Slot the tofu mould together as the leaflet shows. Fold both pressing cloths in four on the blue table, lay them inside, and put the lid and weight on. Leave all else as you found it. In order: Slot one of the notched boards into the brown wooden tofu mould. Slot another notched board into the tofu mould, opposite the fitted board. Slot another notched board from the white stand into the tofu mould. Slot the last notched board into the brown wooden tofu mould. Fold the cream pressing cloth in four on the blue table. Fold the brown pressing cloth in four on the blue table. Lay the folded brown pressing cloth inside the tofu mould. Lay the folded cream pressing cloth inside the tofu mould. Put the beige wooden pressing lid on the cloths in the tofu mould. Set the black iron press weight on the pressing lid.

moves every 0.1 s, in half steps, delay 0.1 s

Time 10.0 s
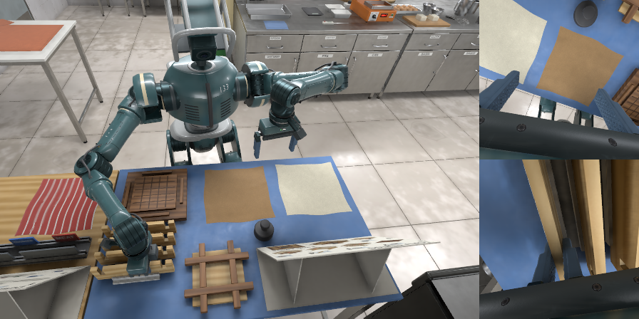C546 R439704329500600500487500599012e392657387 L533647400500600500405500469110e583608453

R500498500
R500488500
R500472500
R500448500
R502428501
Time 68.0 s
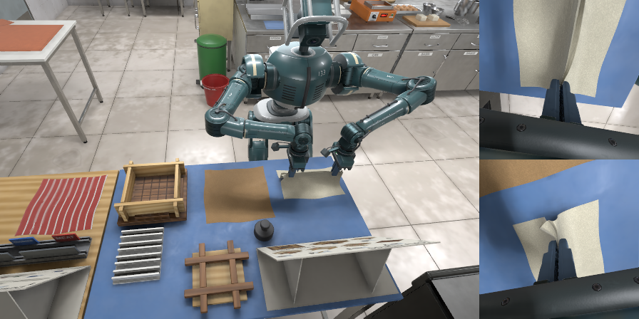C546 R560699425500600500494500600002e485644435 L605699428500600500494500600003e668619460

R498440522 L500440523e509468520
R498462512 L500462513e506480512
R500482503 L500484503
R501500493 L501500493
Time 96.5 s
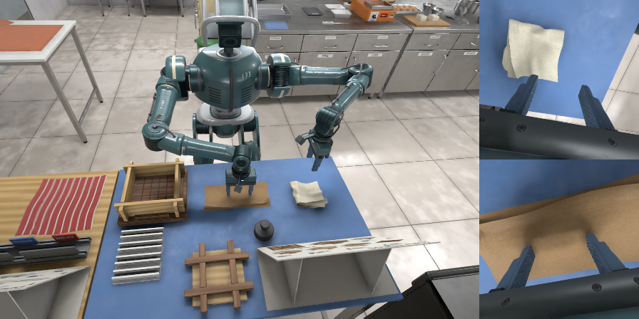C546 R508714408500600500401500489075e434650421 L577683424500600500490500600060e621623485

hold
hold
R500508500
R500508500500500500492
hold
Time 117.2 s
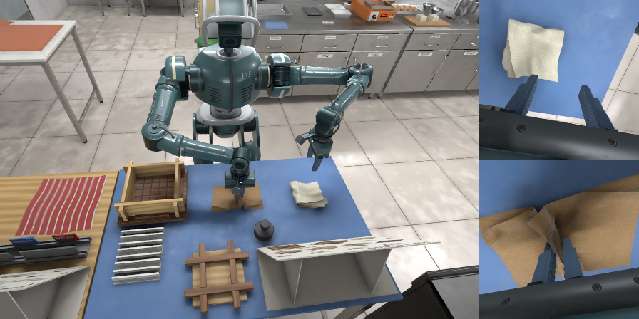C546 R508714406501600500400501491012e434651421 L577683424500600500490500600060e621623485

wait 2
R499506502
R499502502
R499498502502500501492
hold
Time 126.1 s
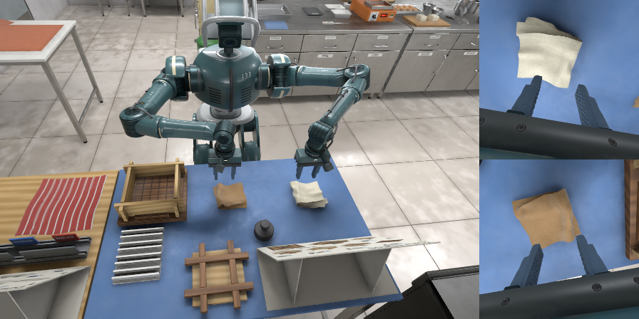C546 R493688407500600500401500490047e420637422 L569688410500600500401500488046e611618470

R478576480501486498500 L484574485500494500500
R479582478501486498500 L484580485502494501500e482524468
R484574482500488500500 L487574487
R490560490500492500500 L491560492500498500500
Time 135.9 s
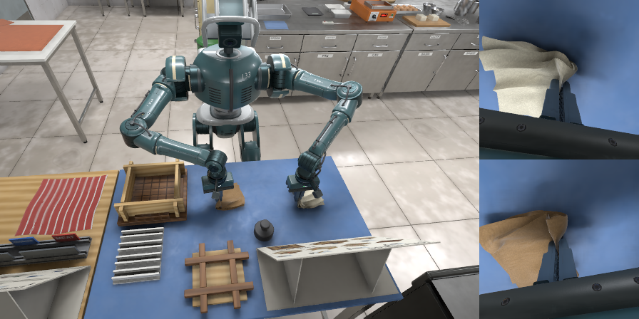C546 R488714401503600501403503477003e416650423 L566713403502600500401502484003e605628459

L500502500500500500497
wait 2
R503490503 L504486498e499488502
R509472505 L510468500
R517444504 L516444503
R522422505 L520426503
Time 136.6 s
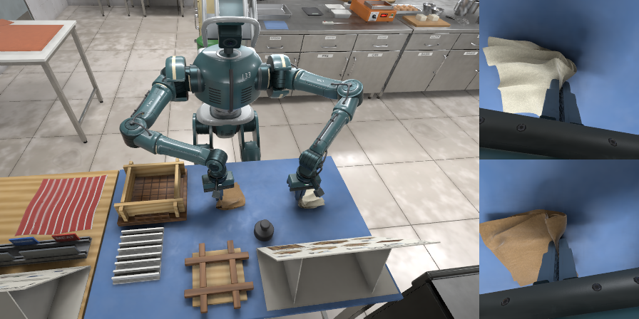C546 R489712402502600501403503477003e416649423 L567710403502600500401502484003e605626460

R523414506 L520416503
R521416506 L520418503e508464525
R517418511 L518420507501504498500
R510422516500502500500 L512426510501510498500
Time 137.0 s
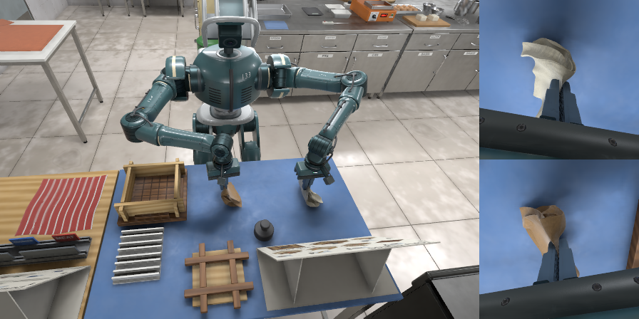C546 R493695403502600501403503477003e419641422 L571693403501600500401501484003e608620465

R497430526 L499436520500522500500
R483440537502504501500 L486446527500534500500
R468448549500504503500 L473456537502546501500
R461452556499504502500 L463466542503554500500e503484515
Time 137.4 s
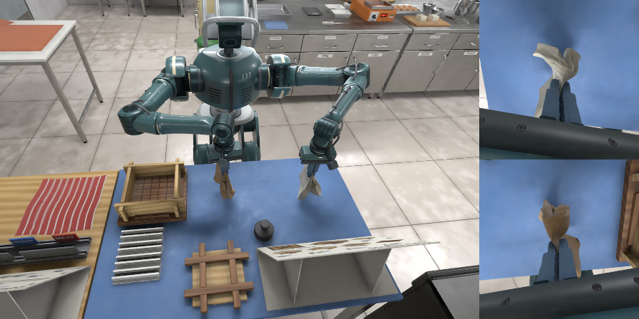C546 R493679408502600501402502478003e419634422 L571679407501600500400501499003e610615470

R457454560500506500500e455470518 L459468544500558500500e502484514
R455454559502506501500 L458468546500560500500e503486512
R455454559502506501500 L460468547502558501500e502490510
R457454560502504501500 L460470547502558501500e499490507
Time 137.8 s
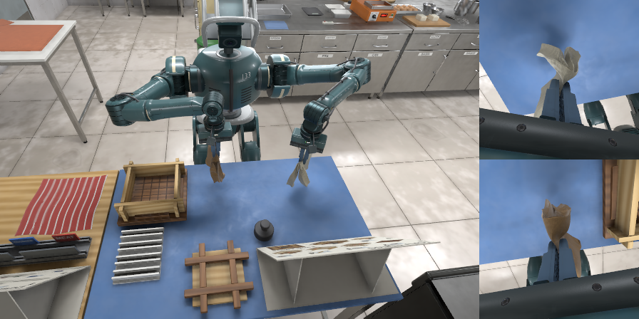C546 R484669421501600500402501482003e409628426 L563672417501600499408502540003e611612474

R457454560500504503500 L458470546502558501500e498490506
R458456556500506503500e462456531 L458468546502560501500e495488503
R465466547e466458529 L458468546502560501500e493486502
R475476534 L458468546502560501500
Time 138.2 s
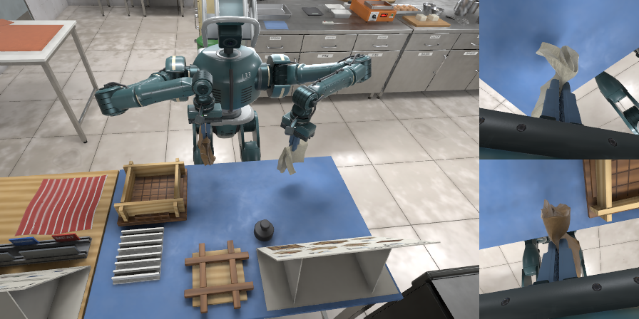C546 R475659433500600500401500485003e401621431 L554665427501600499434501575003e611610475

R489486517 L458468546500560500500
R496496505500502500500 L461470543500556500500
R500500500 L468476536502544501500
R501500498500500500500 L477484525503532500500
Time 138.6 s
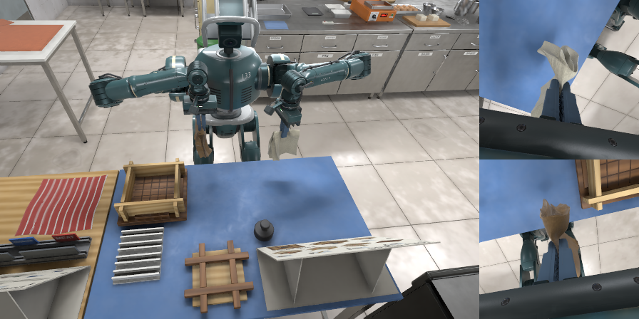C546 R471656438500600500401500486003e398618434 L545658436500600499472501596003e609607475

R501500498 L490492512502518501500
L497498503
L500500500500500500500
hold
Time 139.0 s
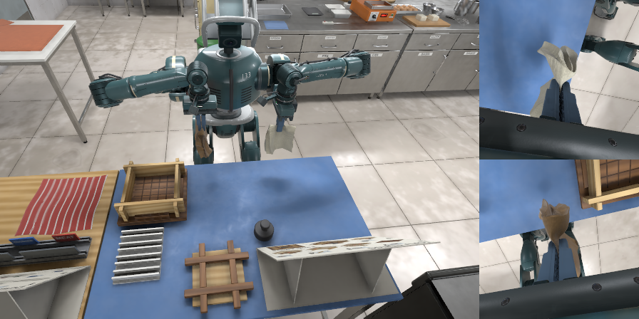C546 R471656438500600500401500486003e398618434 L542656440500600500487500599003e609606474

hold
hold
hold
hold
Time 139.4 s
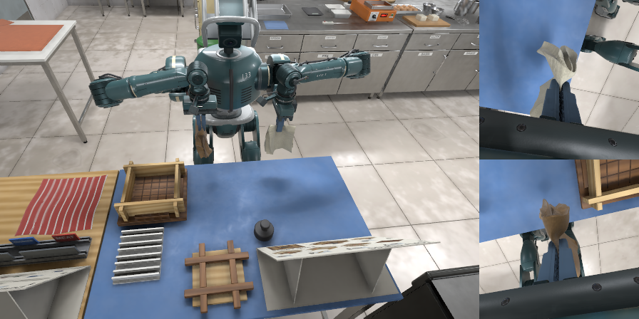C546 R471656438500600500401500486003e398618434 L542656440500600500487500599003e608606474

hold
hold
B503496500
B508489500
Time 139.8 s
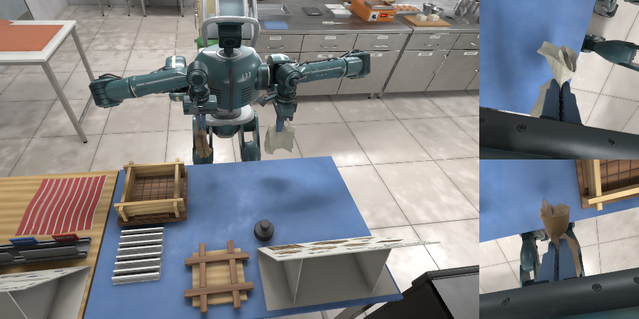C546 R471656438500600500401500486003e398618434 L542656440500600500487500599003e608606474

B513482500
B517477500
B520473500
B523469500
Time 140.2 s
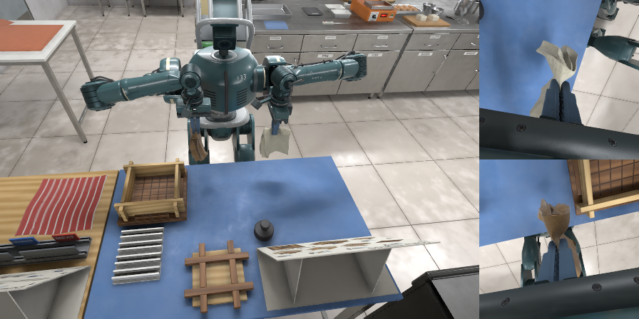C546 R465656432500600500401500486003e392618428 L536656434500600500487500599003e603606468

B525466500
B525464500
B525464500
B525466500
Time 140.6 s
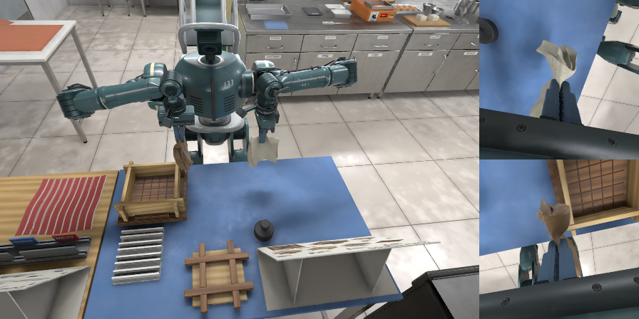C546 R453656420500600500401500486003e380618416 L523656422500600500487500599003e590606456

B524468500
B522471500
B518475500
B514480500
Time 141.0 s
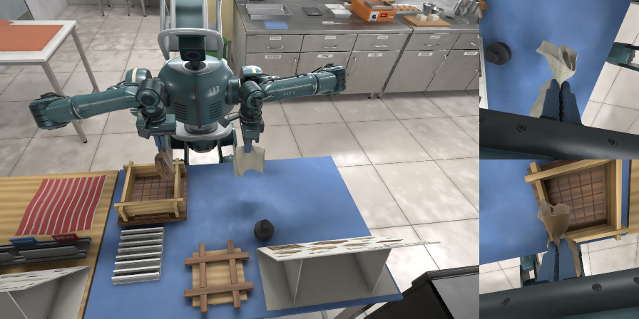C546 R440656408500600500401500486003e367618404 L511656410500600500487500599003e577606444

B510486500
B506492500
hold
hold
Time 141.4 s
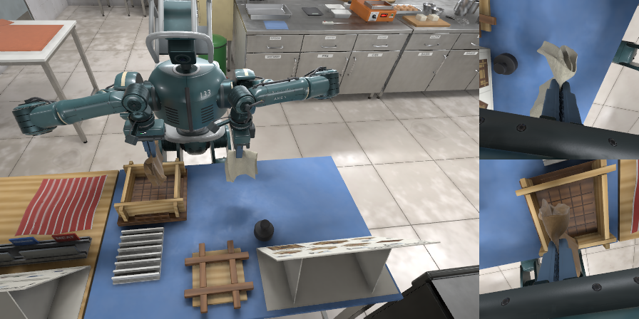C546 R434656402500600500401500486003e361618399 L505656404500600500487500599003e571606439

hold
hold
hold
hold
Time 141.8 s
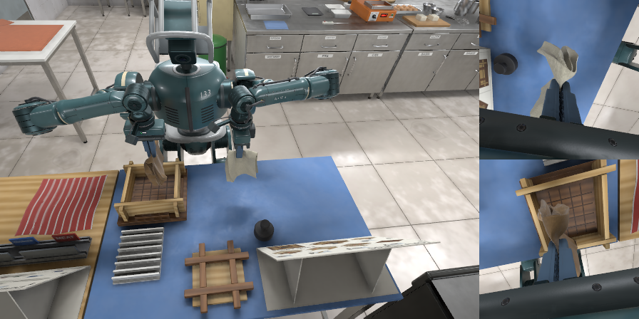C546 R434656403500600500401500486003e361618399 L505656405500600500487500599003e571606439

hold
hold
hold
hold
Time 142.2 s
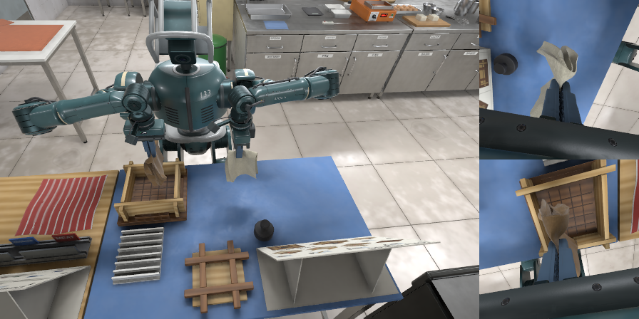C546 R434656402500600500401500486003e361618399 L505656405500600500487500599003e571606439

hold
hold
hold
hold
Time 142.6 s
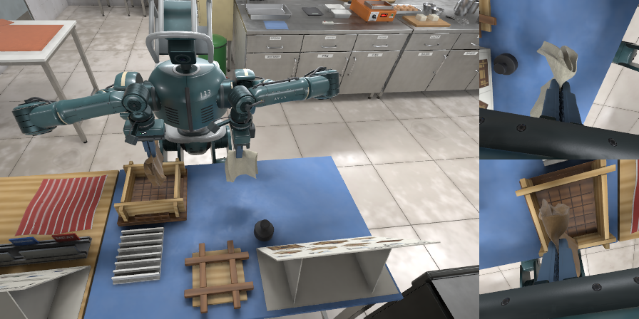C546 R434656402500600500401500486003e361618399 L505656405500600500487500599003e571606439

hold
hold
hold
hold
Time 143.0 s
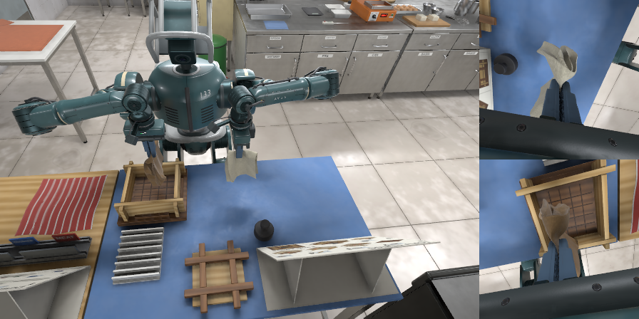C546 R434656402500600500401500486003e361618399 L505656405500600500487500599003e571606439

hold
R502514501
R503530503
R505548504
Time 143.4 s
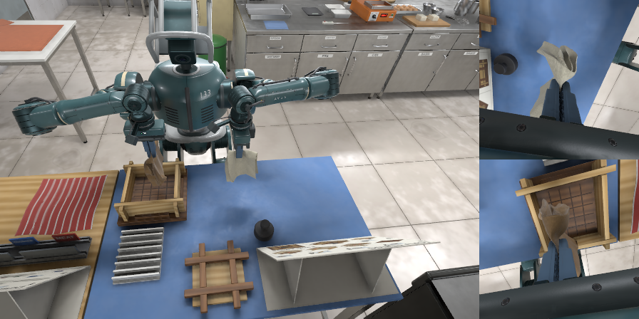C546 R434657403500600500401500486003e361619399 L505656405500600500487500599003e571606439

R505560504
R503568505
R502568504
R493564502e492528501
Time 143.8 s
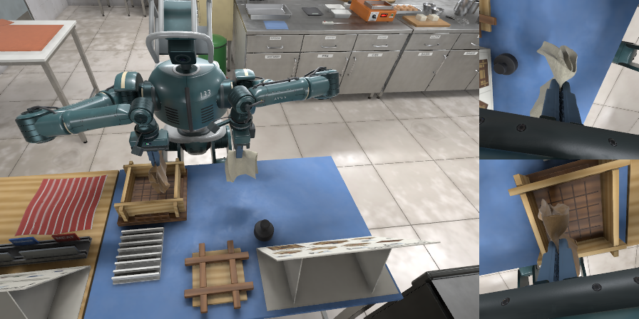C546 R435669404500600500401500486003e361625397 L505656405500600500487500599003e571606439

R484560500e481524508
R476558498e472528513
R470556496e469536516
R467554497e465532521
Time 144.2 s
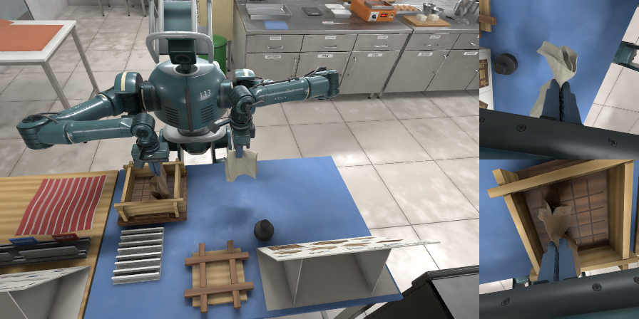C546 R432682404500600500401500487003e357631398 L505656405500600500487500599003e571606439

R465552495
R465546495
R463542496
R463540496
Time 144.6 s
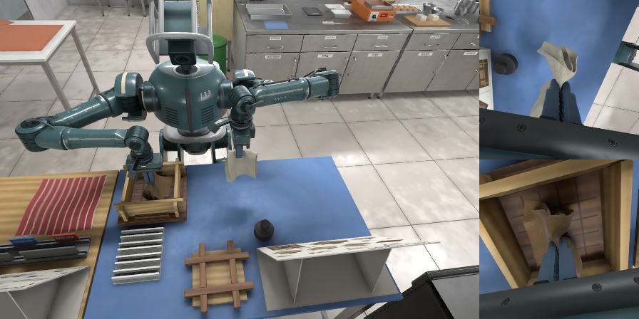C546 R425693403500600500401500487003e350637403 L505656405500600500487500599003e571607439

R465538495
R473530496
R481520498500500500523
R490510500
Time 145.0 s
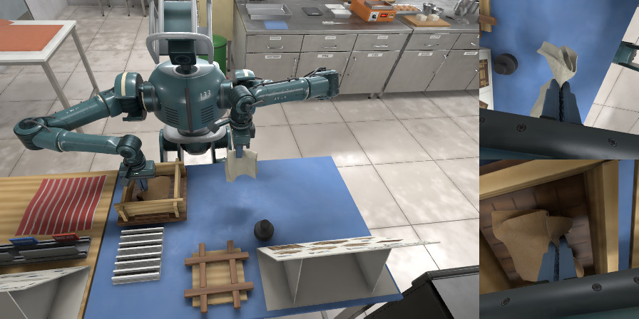C546 R418701402500600500401500487003e343642409 L505656405500600500487500599003e571607439

hold
hold
hold
hold
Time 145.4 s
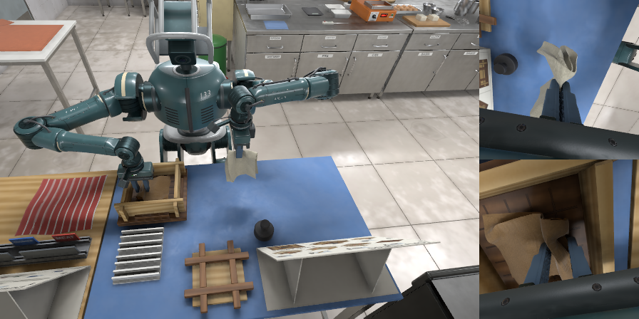C546 R417703402500600500401500487026e342642410 L505656405500600500487500599003e571607439

R500496500
R500482500
R500462500
R496436499
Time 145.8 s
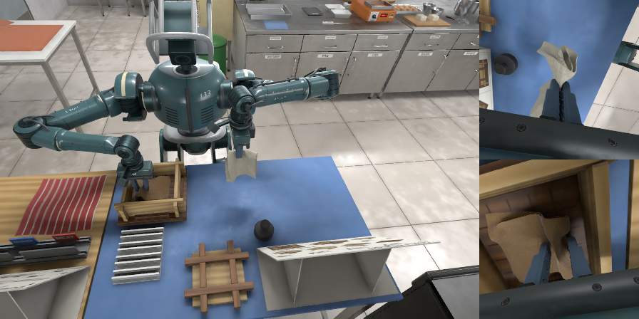C546 R417700402500600500401500487026e342642410 L505656405500600500487500599003e571607439

R488420498501500498500 L497500500
R468420498503500490500 L480500502
R446426497502500481500 L459500503
R421432496504500473500 L432500505
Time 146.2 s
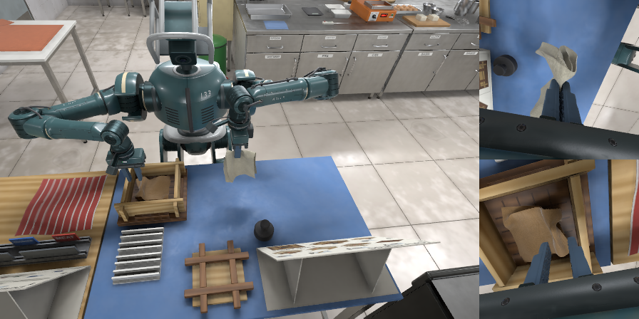C546 R412684401505600501401505486026e338636415 L503656405500600500487500599003e570606438

R407438495505500468500 L413500507e438464453
R400442494505500465500 L404500508e425462453
R400442494505500465500 L403500506e421468455
R400440494505500465500 L403500506e419474458
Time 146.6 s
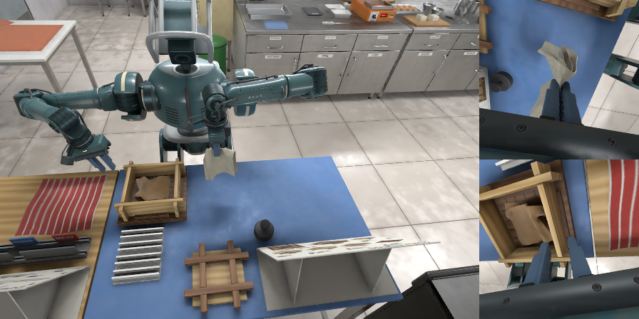C546 R392670400529596504405529487026e324638443 L484656406501600500487500599003e558599429

R403440494505500465500 L404500505e415478462
R421452496504500473500 L405500506e413482468
R444468496504500483500 L405500506e412486473
R471482497502500491500 L403500506e408488477
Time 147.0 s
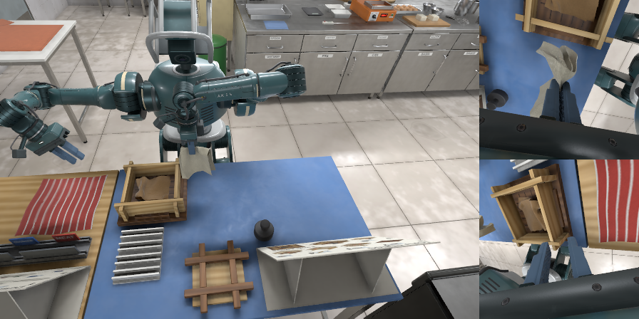C546 R374659399550586506414550489026e322641459 L463656407501600500487500599003e539594420

L403500506e408492483
L403500506e408496487
L404500508e408500493
L405500506e407504497
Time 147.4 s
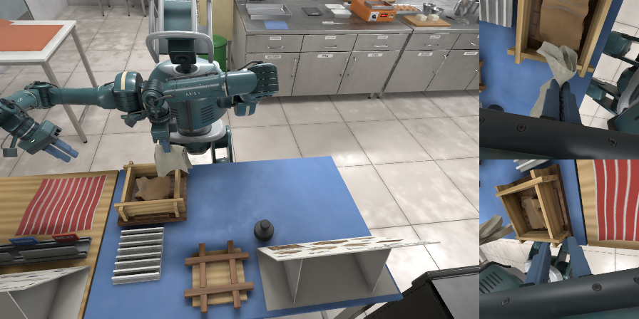C546 R372657398552585507416552489026e322641460 L442656409501600500487500599003e519593416

L408500506e411508503
L425500504e428508504
L446500503e449506506
L473500502
